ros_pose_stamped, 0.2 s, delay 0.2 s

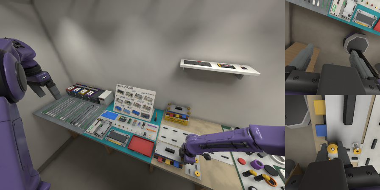R 418 -187 75, 1 0 -100, 100 3 1, 26. L 416 568 468, 0 0 -100, 0 -100 0, 94. Base. Camera 135 18 765, 78 17 -60, 21 -98 0
right_pose: {position: {x: 0.4178, y: -0.1869, z: 0.0747}, orientation: {x: 0.696, y: 0.718, z: 0.003, w: 0.001}}
right_gripper: {position: 0.0262}
left_pose: {position: {x: 0.4155, y: 0.5684, z: 0.4683}, orientation: {x: -1.000, y: 0.000, z: 0.000, w: 0.000}}
left_gripper: {position: 0.0940}
base: {forward: 0.0000, left: 0.0000, turn_left: 0.000}

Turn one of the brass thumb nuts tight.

right_pose: {position: {x: 0.4169, y: -0.1870, z: 0.0737}, orientation: {x: 0.968, y: 0.252, z: 0.003, w: 0.002}}
right_gripper: {position: 0.0169}
left_pose: {position: {x: 0.4157, y: 0.5685, z: 0.4682}, orientation: {x: -1.000, y: 0.000, z: 0.000, w: 0.000}}
base: {forward: 0.0001, left: 0.0000, turn_left: 0.000}
